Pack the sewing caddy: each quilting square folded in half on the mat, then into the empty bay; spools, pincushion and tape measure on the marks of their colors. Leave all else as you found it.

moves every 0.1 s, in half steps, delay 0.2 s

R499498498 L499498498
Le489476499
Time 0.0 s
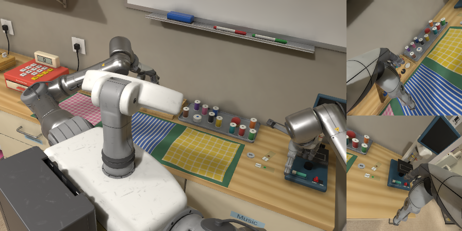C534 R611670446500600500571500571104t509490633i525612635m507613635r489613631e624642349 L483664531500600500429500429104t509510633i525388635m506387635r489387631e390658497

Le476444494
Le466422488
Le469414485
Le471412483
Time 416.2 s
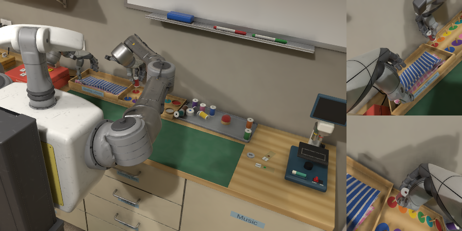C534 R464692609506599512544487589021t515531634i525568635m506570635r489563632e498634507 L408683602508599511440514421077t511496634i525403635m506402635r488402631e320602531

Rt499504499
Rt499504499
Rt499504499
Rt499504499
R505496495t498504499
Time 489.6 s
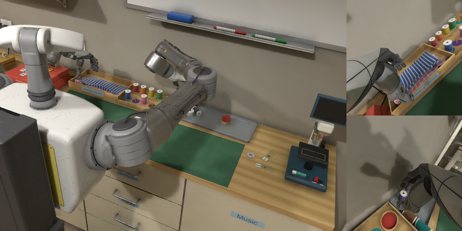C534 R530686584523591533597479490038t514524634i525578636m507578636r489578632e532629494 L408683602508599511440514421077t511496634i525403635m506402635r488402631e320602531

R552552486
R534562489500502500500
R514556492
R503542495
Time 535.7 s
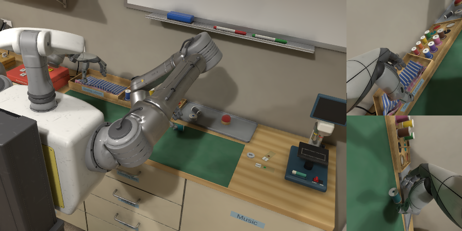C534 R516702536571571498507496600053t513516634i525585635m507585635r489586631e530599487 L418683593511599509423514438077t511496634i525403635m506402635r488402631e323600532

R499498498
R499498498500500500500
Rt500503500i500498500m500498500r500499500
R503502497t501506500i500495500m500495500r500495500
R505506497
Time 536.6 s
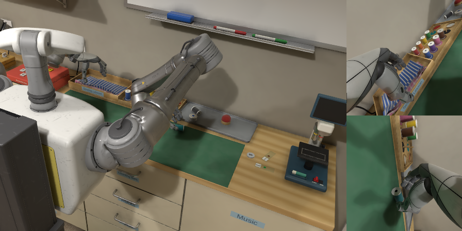C534 R517704535571571497508497600042t514522634i525579635m507580635r489581631e530601488 L418683593511599509423514438077t511496634i525403635m506402635r488402631e323600532

R501508498t500502500i500499500m500499500
R501508498t500506500i500496500m500497500
R501506498t499500500i500500501m500499500
R501506498t500504500i500497500m500498500
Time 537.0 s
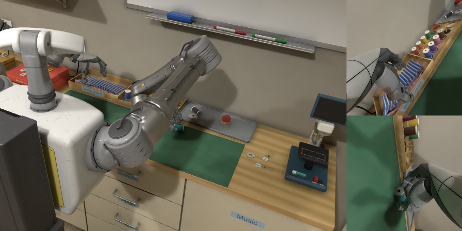C534 R517706535571571497508497600037t514525634i525578635m506578635r489579631e530603489 L418683593511599509423514438077t511496634i525403635m506402635r488402631e323600532

R501504498t499497500i500501500m500501500
hold
Rm500501500
Ri501501500
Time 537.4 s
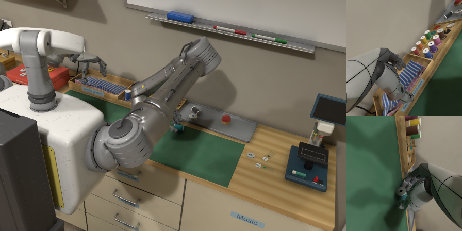C534 R517707535571571497508496600035t515526634i524577635m507578635r489579631e530604489 L418683593511599509423514438077t511496634i525403635m506402635r488402631e323600532

Rt500501500i501499500m500498500r500499500
Rt501505500i501495500m500495500r500495500
Rt501508500i500492500m500492500r500492500
Rt502510500i500490500m500490500r500490500
Rt500503500i500497499m500499500r500494500
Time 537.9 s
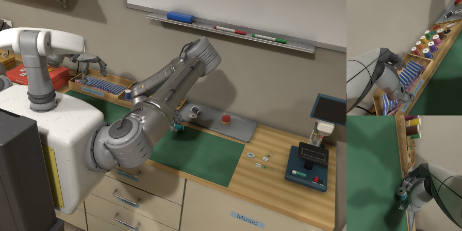C534 R517707535571571497508496600030t515528634i525575636m507574635r489574631e530604489 L418683593511599509423514438077t511496634i525403635m506402635r488402631e323600532

Rt500507498i500495498m500499499r500496500
Rt501512496i499493497m500498498
Rt501512496i499492498m500496498
Rt500511497m500496499r500499500
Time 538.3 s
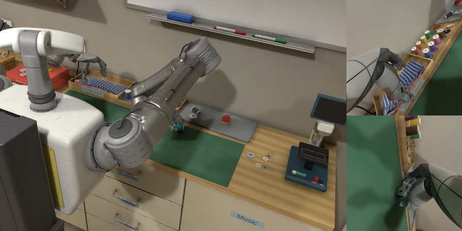C534 R517707535571571497508496600022t516533633i525571635m507571635r489567631e530604489 L418683593511599509423514438077t511496634i525403635m506402635r488402631e323600532

Rt500506499i500495499m500497500
Rt500507499i500494499
Rt500509498i500493499m500497499
Rt500511497
R501498498t500511496i499493498
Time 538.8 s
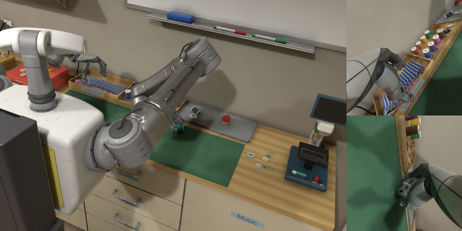C534 R517707535571571497508496600022t516533634i525571635m507570635r489566631e530604489 L418683593511599509423514438077t511496634i525403635m506402635r488402631e323600532

R501486498t500513497i499492498m500495499r500498500
R501468498t500510497i499493498m500496499
R499444498t500508498i500494499
R500432500501502502500t500508498
R499438511505504511500t500508498
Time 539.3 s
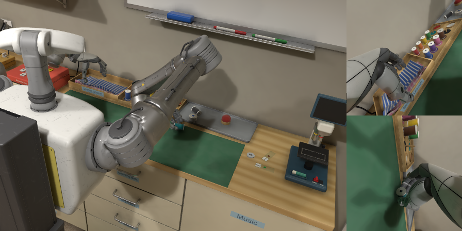C534 R517703535571571497508497600021t516533634i525571635m507570635r489565631e530598487 L418683593511599509423514438077t511496634i525403635m506402635r488402631e323600532

R498454523507506521500t500509498
R499470529509508527500t500509498
R498480532511508526500t500509498
R497484530511506526500t500510497i499494498
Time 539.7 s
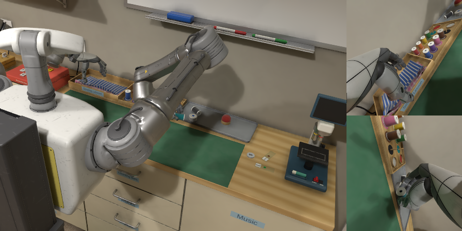C534 R516691539563578497512494599022t516532634i525570636m507570635r489564631e535592480 L418683593511599509423514438077t511496634i525403635m506402635r488402631e323600532

R497486528511506526500t500509498i499495499
R499488527511508528500t500510497
R499492529511508528500t500510498
R499492529509506527500t500509497i499494498
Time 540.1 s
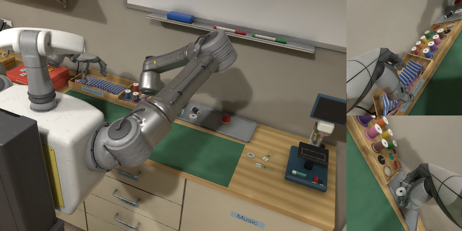C534 R514689546547588501519489598021t516532634i525570636m507570635r489564631e541594476 L418683593511599509423514438077t511496634i525403635m506402635r488402631e323600532

R499492529509506527500t500511497i499493498
R499492529511508526500t501512497i499492498
R499494527511508526500t501513497m500496499
R501494529511506526500t501514497i499492498m500495499
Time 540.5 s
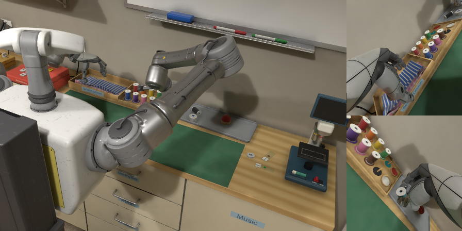C534 R513688554526596505528487595021t516532634i525570635m507570635r489564631e546597473 L418683593511599509423514438077t511496634i525403635m506402635r488402631e323600532

R503494528511506526500t501512497
R503496528511508526500t501513496
R506496530511508526500t501513496m499495498
R508496531511508528500t501513496
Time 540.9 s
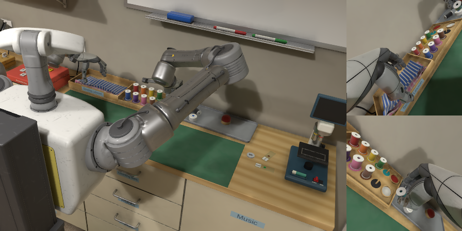C534 R512687561508599511535487593021t516533634i525570636m507570636r489564631e550601471 L418683593511599509423514438077t511496634i525403635m506402635r488402631e323600532

R512496530511508528500t501513496
R512496532511506526500t501513496e514526496
R512498532511506526500t501513496e512526497
R512498532511508526500t501513496
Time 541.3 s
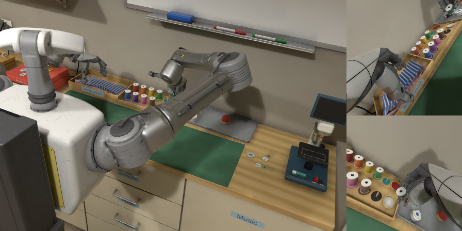C534 R514687568489598519543488590021t516533634i525570636m506569635r489564631e554607469 L418683593511599509423514438077t511496634i525403635m506402635r488402631e323600532

R512500530511508526500t501513496
R510498530511508526500t501513496
R508498529511508528500t500513496
R503500528511508526500t500513496
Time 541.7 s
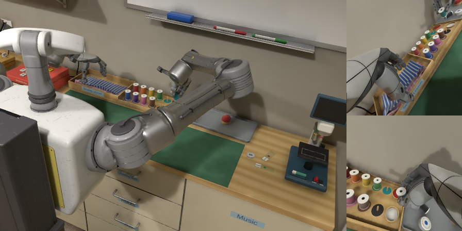C534 R515686576472592526550491586021t516533634i525570636m506569635r489564631e556613468 L418683593511599509423514438077t511496634i525403635m506402635r488402631e323600532

R499500527511508526500t500513496
R492500527511506526500t500513496
R488502524511506526500t500513496
R479510524510508524500t500513496
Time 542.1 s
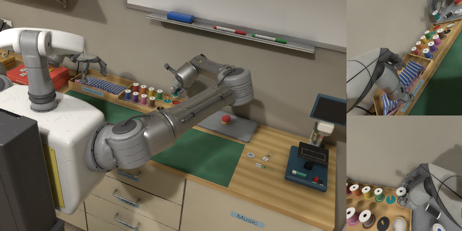C534 R515686582458584534556494583021t516533634i525570636m506569635r489564631e557619469 L418683593511599509423514438077t511496634i525403635m506402635r488402631e323600532

R475520523510508522500t500513496
R474524521509506518500t500513496
R481522515505504513500t500513496
R489512507t500509498i499494498m500497499
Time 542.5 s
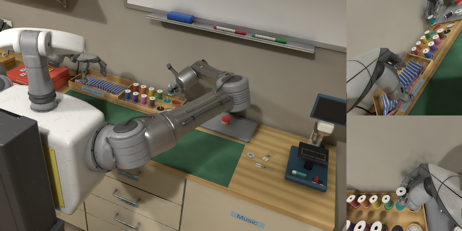C534 R510689588446574541560499580021t516533634i525570636m506569635r489564631e556627472 L418683593511599509423514438077t511496634i525403635m506402635r488402631e323600532

Rt500509498
Rt500509498
Rt500510498
Rt500510498
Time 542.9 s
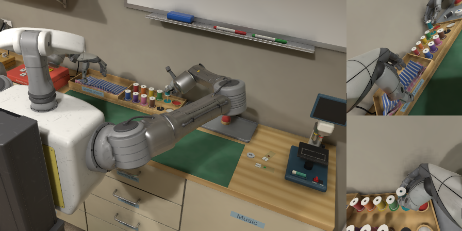C534 R508691590444571543561500579021t516532634i525570635m506569635r489564631e555629473 L418683593511599509423514438077t511496634i525403635m506402635r488402631e323600532

R501500496t500510498
R501502496498500501500t500510497
R501504496t500510497
R499506498498500499500t500510497
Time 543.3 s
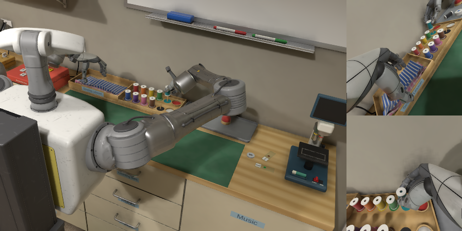C534 R508692590444571543561501579021t516532634i525570635m506569635r489564631e555630473 L418683593511599509423514438077t511496634i525403635m506402635r488402631e323600532

R499508498t499510498
R499508498t499510498
R501508496t499510498
R501508496t499510497
